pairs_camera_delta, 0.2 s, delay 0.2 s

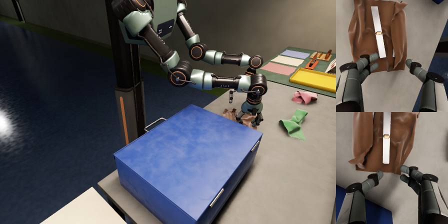R 389 54 959, 12 69 71, 99 -4 -13, 37, tips 0 -28 146, 12 26 147, -12 26 147. L 394 -49 1110, -30 91 30, -91 -37 21, 60, tips 0 40 146, 12 -37 147, -12 -38 147. Base. Camera 1458, 0 -84 -54

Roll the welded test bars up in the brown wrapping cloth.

R: position x=-7 y=-3 z=+7 rotation rx=+1.8 ry=-0.7 rz=+2.7 grip=+49 thumb thumb_x=+0 thumb_y=-28 thumb_z=+0 index index_x=+0 index_y=+29 index_z=+0 middle middle_x=+0 middle_y=+29 middle_z=+0 | L: position x=-3 y=+3 z=-1 rotation rx=+0.6 ry=-1.4 rz=-0.2 grip=+40 thumb thumb_x=+0 thumb_y=+20 thumb_z=+0 index index_x=+0 index_y=-21 index_z=+0 middle middle_x=+0 middle_y=-21 middle_z=+0 | base forward=+0 left=+0 turn_left=+0.0
